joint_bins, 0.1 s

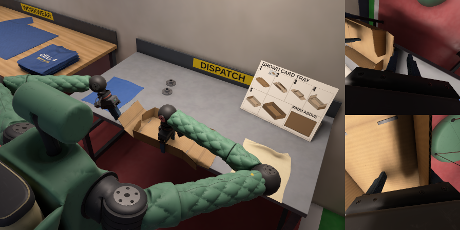R joints 75 37 -83 124 77 -95 -9, 595 -43 13, 4 0 -100, -100 -9 -4, 91. L joints 69 74 -73 132 98 -65 59, 562 256 67, 5 -49 -87, -8 86 -50, 25. Torso joints 549. Base. Camera -215 -585 1054, 64 41 -65, 55 -83 2

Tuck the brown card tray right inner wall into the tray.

128 128 128 128 128 128 128 210 130 124 130 125 129 125 131 80 128 128 128 128
